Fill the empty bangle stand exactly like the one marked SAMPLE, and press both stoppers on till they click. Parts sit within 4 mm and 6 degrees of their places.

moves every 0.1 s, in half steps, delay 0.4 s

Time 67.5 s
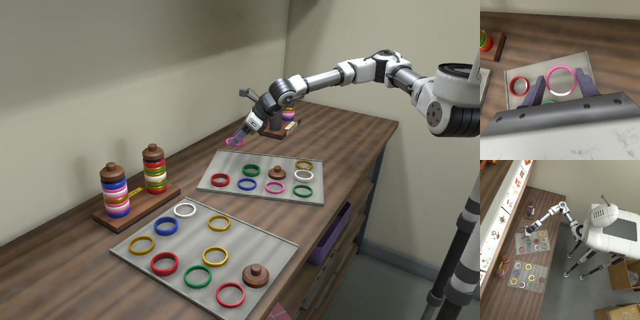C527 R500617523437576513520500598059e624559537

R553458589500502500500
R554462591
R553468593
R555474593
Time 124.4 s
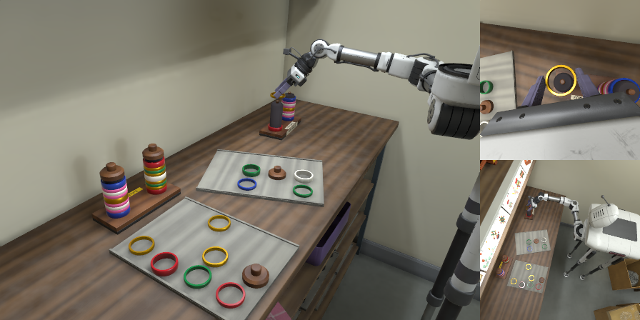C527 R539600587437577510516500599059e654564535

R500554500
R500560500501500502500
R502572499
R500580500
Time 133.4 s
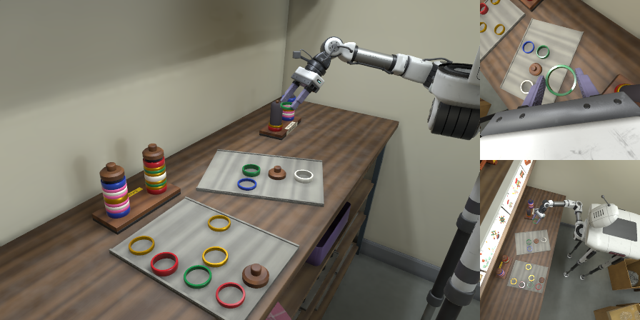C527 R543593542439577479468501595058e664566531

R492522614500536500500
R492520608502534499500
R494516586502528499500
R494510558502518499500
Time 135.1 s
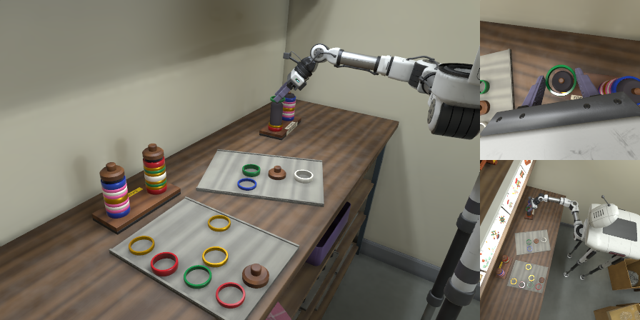C527 R539606587437577510516500599058e654567534

R500558500
R499542498
R499528498
R502514499
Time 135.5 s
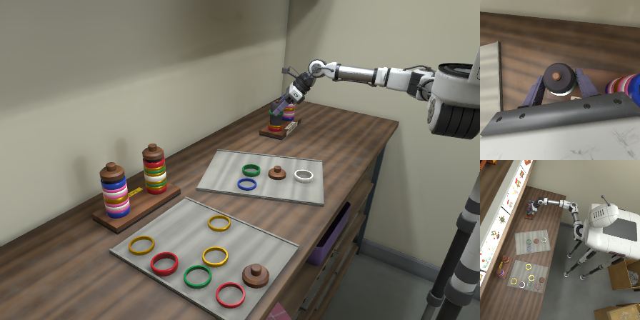C527 R539621587437577510516500599058e654575534

hold
R500500500
hold
R500500500500500500511
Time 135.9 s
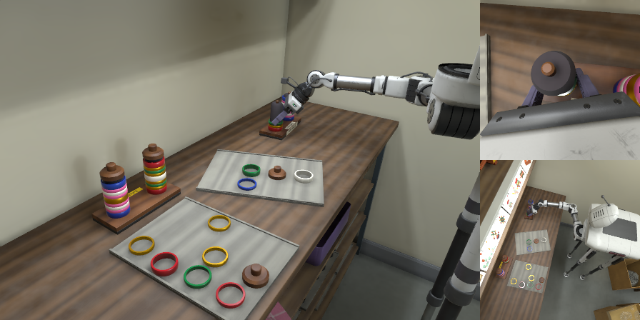C527 R539628587437577510516500599058e654578534

hold
hold
hold
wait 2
R500496500
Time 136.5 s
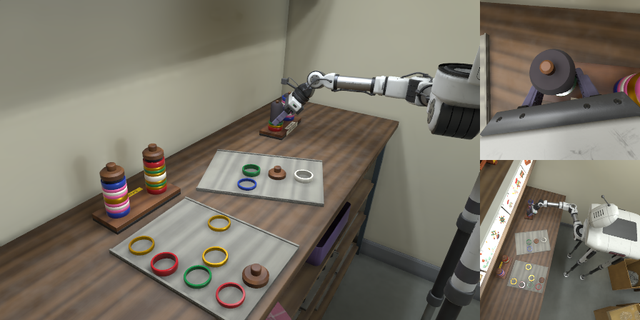C527 R539628587437577510516500599060e654578534

R500474500
R500446500
R501418502
R499400498
R494398485500498500500
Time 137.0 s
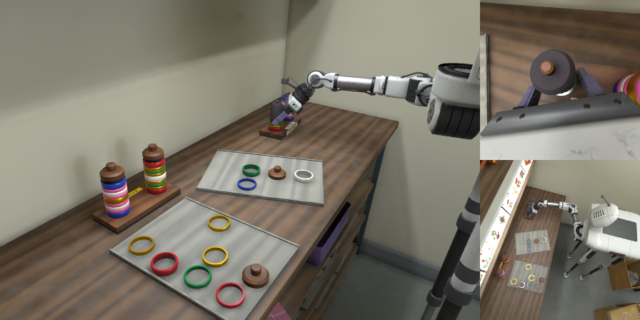C527 R539626587437577510516500599069e654577534

R488410468
R478448436500496500500
R470486409500494500500
R465510398500494500500
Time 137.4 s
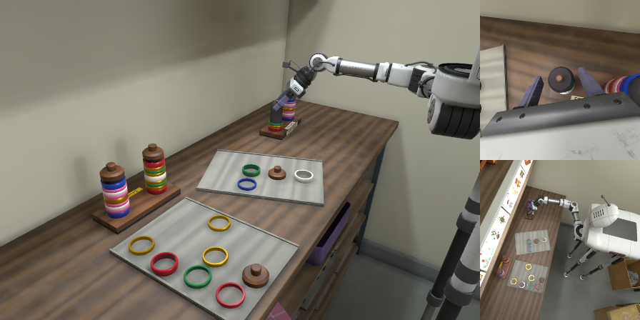C527 R539606585437577510515500599069e655567534

R463516397500494500500
R465520396498494501500
R465522396498494501500
R465522396500494500500
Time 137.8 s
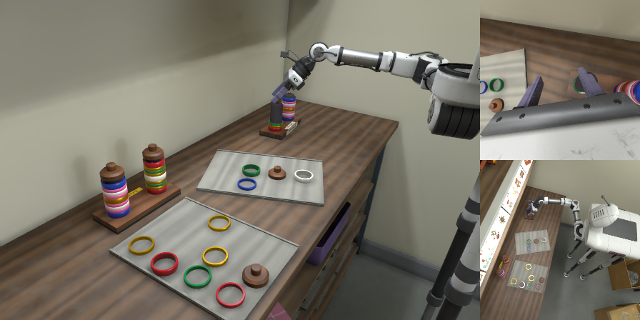C527 R533601568436577508512499599069e656561534

R465520396500492500500
R466520395500492500500
R465520396500494500500
R465520396500494500500
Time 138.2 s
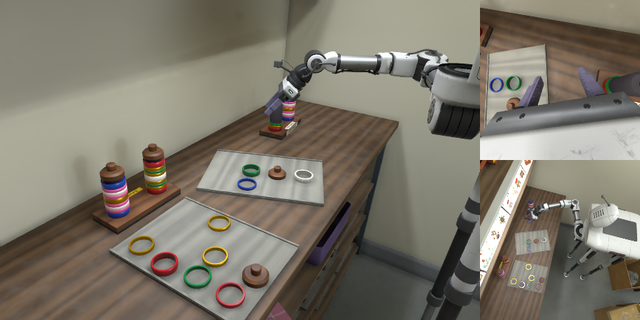C527 R525605546436577505508500600069e653559534

R465520396500494500500
R465520398500494500500
R467520397498494501500
R466520395498494501500
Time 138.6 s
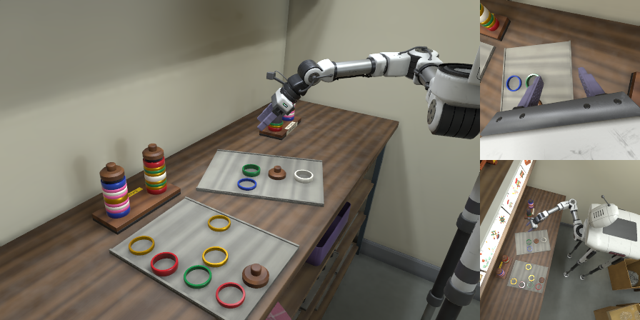C527 R519609526436577503504500600069e647557535

R465520396500494500500
R465520396500494500500
R465522396500492500500
R465522398500492500500e406514484
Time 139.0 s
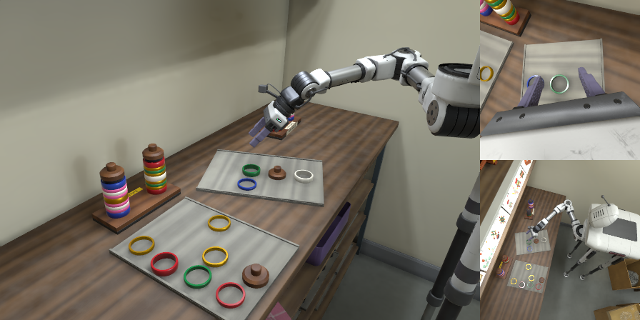C527 R510614501435576499499500600069e631560537

R465520398500494500500
R465520398500494500500
R466520395500494500500
R466520395500494500500
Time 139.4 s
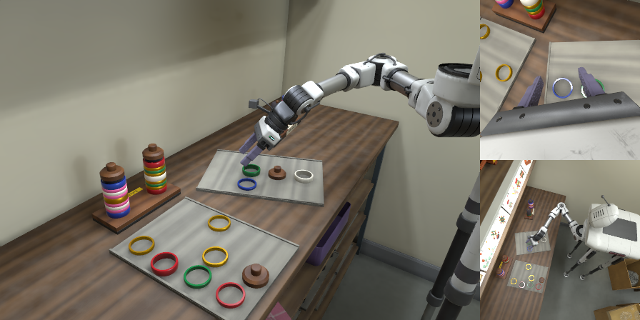C527 R503618481436576496494500600069e617563537

R465520398500494500500e404518451
R466520400500494500500e409512447
R468518405500494500500
R476514426
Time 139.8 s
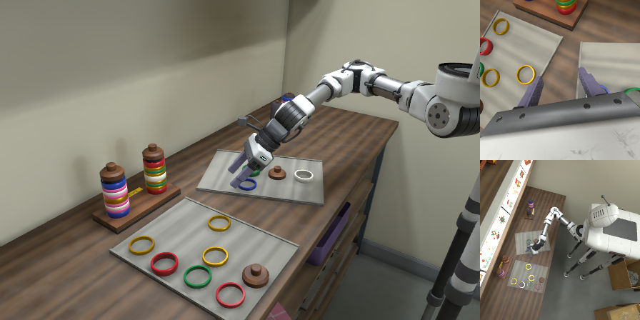C527 R495623456436577493489500599069e591569529

R485510450500498500500
R493504475
hold
hold
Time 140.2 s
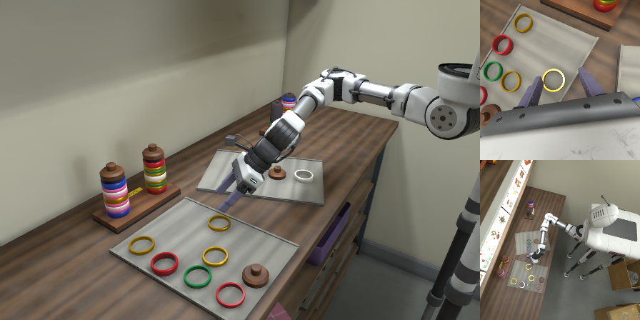C527 R488627436437577491486500599069e574572518

hold
R501516502
R501534502
R501542502
R501540502
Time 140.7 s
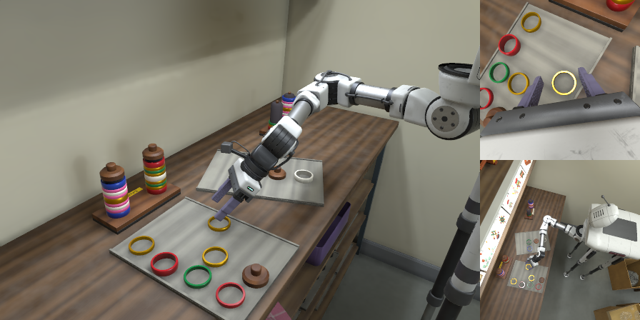C527 R487627433437577491486500599069e571573516

R500532500
R500524500
R500512500
hold
